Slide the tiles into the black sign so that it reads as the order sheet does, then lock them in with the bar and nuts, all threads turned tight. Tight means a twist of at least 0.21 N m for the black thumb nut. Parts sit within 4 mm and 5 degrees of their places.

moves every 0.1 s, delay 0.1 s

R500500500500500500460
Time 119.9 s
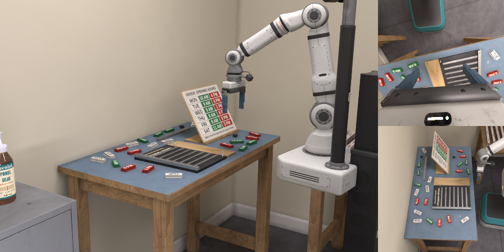C514 R548613763501600500432500426110e624510734

R496503497500499500460
R490507491500498500460
R479515483500494500460
R469522475500490500460
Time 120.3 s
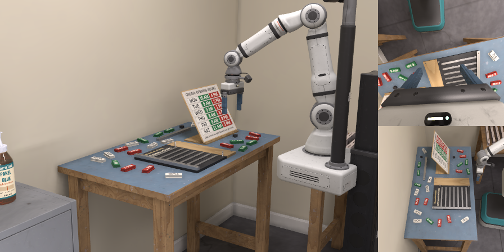C514 R545615761501600500434501425091e622510734

R460528469500487500460
R456531465500486500462
R455532464499485501500
R454533463499485501500
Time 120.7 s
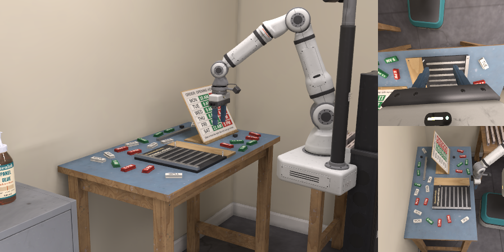C514 R529626749501600501448501414055e606514735

R454533463500485501500
R454533463500485501500
R454532463500485501500
R454532464499485501500
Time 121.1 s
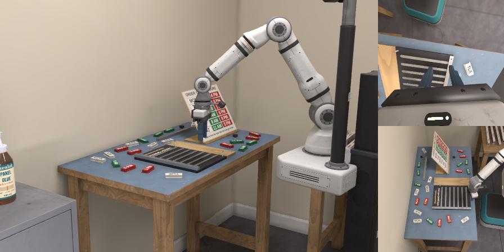C514 R508641732501600501470501405040e582526730

R454533464499485501500
R454533464499485501500
R458530466500486501500
R464527471500488501500
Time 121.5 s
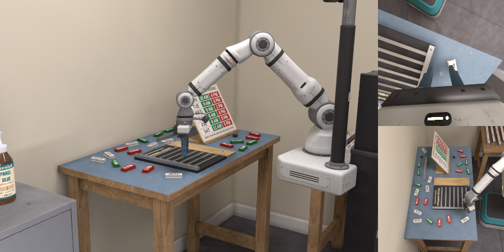C514 R490654718501600500490500401040e565541724

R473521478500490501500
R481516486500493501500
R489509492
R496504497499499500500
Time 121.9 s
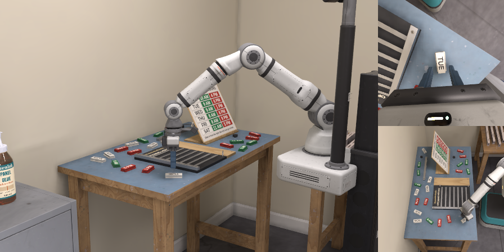C514 R482661712500600501500501400040e557550720

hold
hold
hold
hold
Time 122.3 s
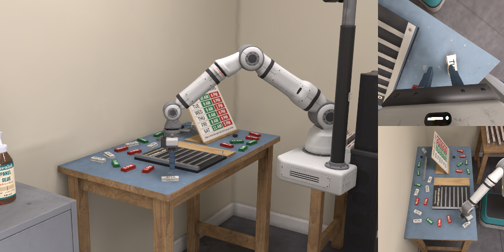C514 R481661712500600500500500400040e557550720

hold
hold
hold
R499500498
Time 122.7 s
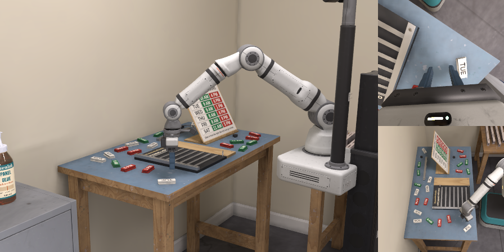C514 R481661712500600500500500400040e557550720

R497500491500498500500
R495500481500496500500
R492500470500493500500
R490500464500491500500
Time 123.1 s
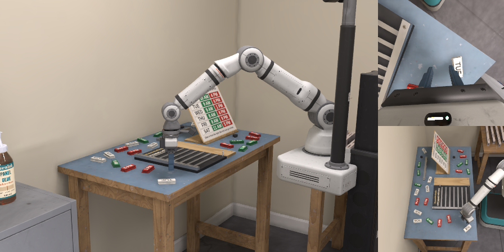C514 R480661707500600500504500400040e557551718

R490500467500491501500
R493500477500494501500
R497499489500497500500
hold
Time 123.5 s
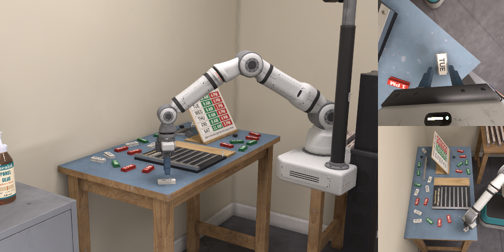C514 R476661695500600500514500401040e555555712

hold
R500500500
hold
R500503500
R500508500500501500500
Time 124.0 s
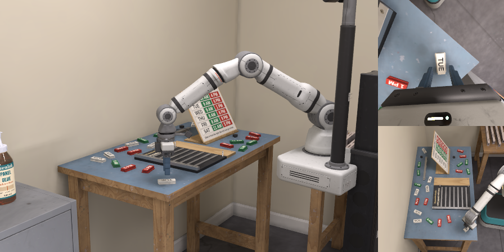C514 R476661695500600500515500401040e555556711

R500514500500502500500
R500518500
R500517500
R500513500
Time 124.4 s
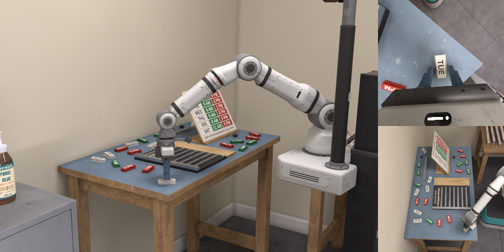C514 R476667695500600500513500401040e553558711

R500508500
hold
hold
hold
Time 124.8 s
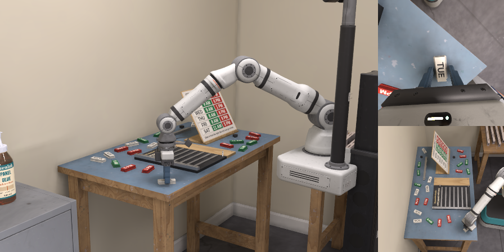C514 R476670695500600500513500401040e552561711

R500500500500500500460
hold
hold
hold
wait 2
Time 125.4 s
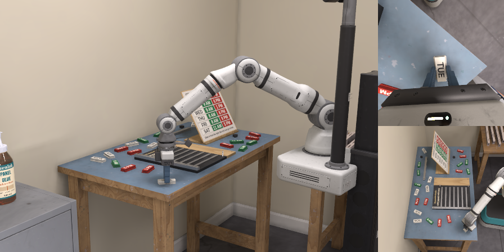C514 R476670695500600500513500401023e552561711

R501494500
R501484501
R502475511500507500500
R506471528500519500500
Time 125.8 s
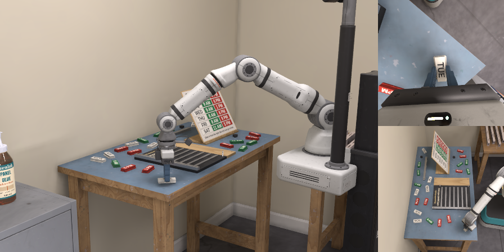C514 R476666695500600500512500401023e554557712

R510475546500530500500
R512484559500535500500
R514494565500536499500
R514499567500537499500
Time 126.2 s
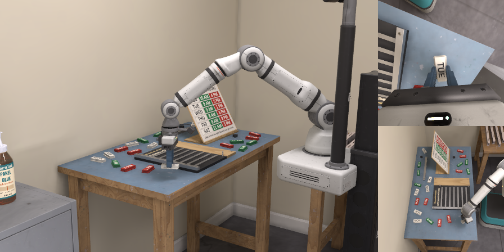C514 R481658714500600500471500404023e559548723

R514500567500537500500
R514499567501537500500
R515499567501537500500
R514499567500537500500
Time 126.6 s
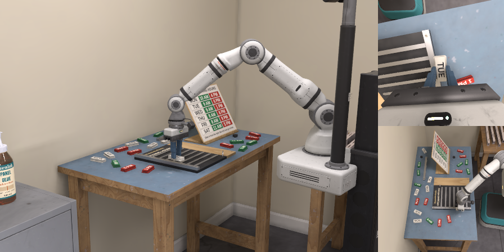C514 R486658738500600500432500427023e561545734

R514500567500536500500
R514500567500536500500
R515500567501536499500
R515499567501537500500
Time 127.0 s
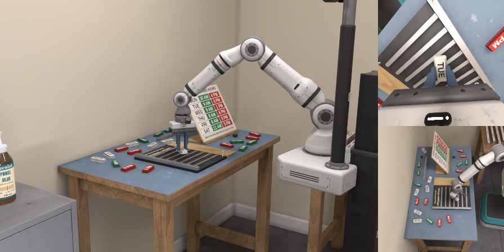C514 R492658765500600499405500470023e564544747

R514500566500537500500
R514501566500537500500
R513505562500534500500
R511511553501530500500
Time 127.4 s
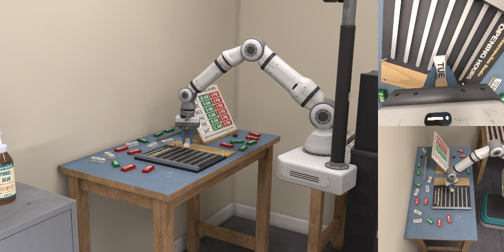C514 R499658795500600499404500527023e568547764

R508515538501524500500
R505517522501517500500
R502513510500510500500
R501507503500504500500
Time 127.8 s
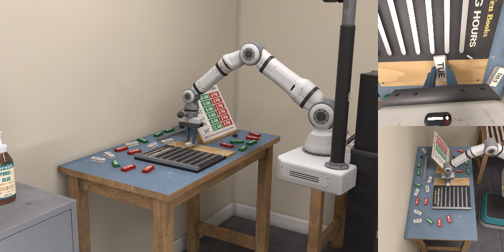C514 R502664809500600500417500555023e567552771

hold
hold
hold
R502503498
